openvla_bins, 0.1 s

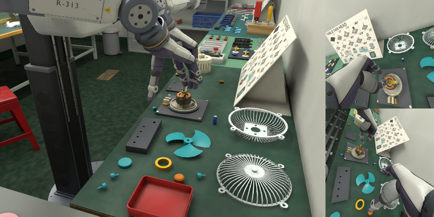R 18 -47 642, 0 88 47, 74 -31 59, 96, tips 15 -12 123, 21 106 124, 4 106 125, -13 107 122, -28 104 102. L 74 -128 888, 0 95 32, -99 3 -11, 12, tips 15 -28 124, 15 -66 125, 7 -44 73, -10 -40 66, -22 -39 60. Base. Camera 459, 0 -88 -48

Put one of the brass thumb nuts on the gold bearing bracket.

128 128 128 128 128 128 255 128 128 128 128 128 128 128 128 128 128 128 128 128 128 128 128 128 128 128 128 128 31 128 128 128 128 128 128 128 128 128 128 128 128 128 128 128 128 128 128
